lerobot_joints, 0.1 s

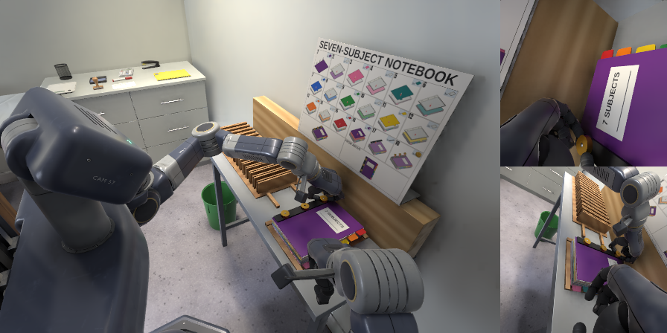R joints 53 84 -43 113 104 -98 0, 368 -147 115, 0 0 -100, 46 89 0, 19, tips 17 24 106, 17 70 108, 6 44 74, -10 41 66, -21 39 60. L joints 26 96 -79 85 64 -74 19, 597 73 45, 20 28 -94, -81 59 0, 11, tips 17 -28 107, 18 -64 108, 7 -44 74, -10 -40 66, -22 -39 59. Torso joints 340. Base. Camera 133 -320 594, 37 71 -60, 88 -47 -1
{"right_j1.pos": 53.0, "right_j2.pos": 84.0, "right_j3.pos": -43.1, "right_j4.pos": 112.9, "right_j5.pos": 104.3, "right_j6.pos": -98.2, "right_j7.pos": 0.5, "right_grip.pos": 19, "right_thumb_x.pos": 17.2, "right_thumb_y.pos": 23.6, "right_thumb_z.pos": 106.5, "right_index_x.pos": 17.3, "right_index_y.pos": 70.4, "right_index_z.pos": 107.7, "right_middle_x.pos": 6.3, "right_middle_y.pos": 43.8, "right_middle_z.pos": 73.9, "right_ring_x.pos": -9.8, "right_ring_y.pos": 40.6, "right_ring_z.pos": 65.9, "right_little_x.pos": -21.2, "right_little_y.pos": 38.7, "right_little_z.pos": 59.7, "left_j1.pos": 26.2, "left_j2.pos": 96.2, "left_j3.pos": -79.0, "left_j4.pos": 85.1, "left_j5.pos": 64.3, "left_j6.pos": -73.5, "left_j7.pos": 18.7, "left_grip.pos": 12, "left_thumb_x.pos": 17.5, "left_thumb_y.pos": -27.8, "left_thumb_z.pos": 106.8, "left_index_x.pos": 17.5, "left_index_y.pos": -64.4, "left_index_z.pos": 107.6, "left_middle_x.pos": 6.6, "left_middle_y.pos": -43.7, "left_middle_z.pos": 73.7, "left_ring_x.pos": -10.0, "left_ring_y.pos": -39.6, "left_ring_z.pos": 65.7, "left_little_x.pos": -21.5, "left_little_y.pos": -39.1, "left_little_z.pos": 59.5, "t1.pos": 339.6, "forward.pos": 0.0, "left.pos": 0.0, "turn_left.pos": 0.0}

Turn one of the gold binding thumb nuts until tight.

{"right_j1.pos": 53.0, "right_j2.pos": 84.0, "right_j3.pos": -43.1, "right_j4.pos": 112.9, "right_j5.pos": 104.3, "right_j6.pos": -98.2, "right_j7.pos": 0.5, "right_grip.pos": 19, "right_thumb_x.pos": 17.2, "right_thumb_y.pos": 23.7, "right_thumb_z.pos": 106.4, "right_index_x.pos": 17.2, "right_index_y.pos": 70.5, "right_index_z.pos": 107.6, "right_middle_x.pos": 6.3, "right_middle_y.pos": 43.8, "right_middle_z.pos": 74.0, "right_ring_x.pos": -9.8, "right_ring_y.pos": 40.6, "right_ring_z.pos": 65.9, "right_little_x.pos": -20.9, "right_little_y.pos": 38.6, "right_little_z.pos": 59.7, "left_j1.pos": 26.8, "left_j2.pos": 95.9, "left_j3.pos": -78.6, "left_j4.pos": 85.1, "left_j5.pos": 65.1, "left_j6.pos": -72.9, "left_j7.pos": 16.6, "left_grip.pos": 13, "left_thumb_x.pos": 17.5, "left_thumb_y.pos": -25.8, "left_thumb_z.pos": 106.8, "left_index_x.pos": 17.5, "left_index_y.pos": -63.5, "left_index_z.pos": 107.6, "left_middle_x.pos": 6.6, "left_middle_y.pos": -43.8, "left_middle_z.pos": 73.8, "left_ring_x.pos": -10.0, "left_ring_y.pos": -39.7, "left_ring_z.pos": 65.7, "left_little_x.pos": -20.8, "left_little_y.pos": -39.2, "left_little_z.pos": 59.1, "t1.pos": 339.5, "forward.pos": 0.0, "left.pos": 0.0, "turn_left.pos": 0.0}
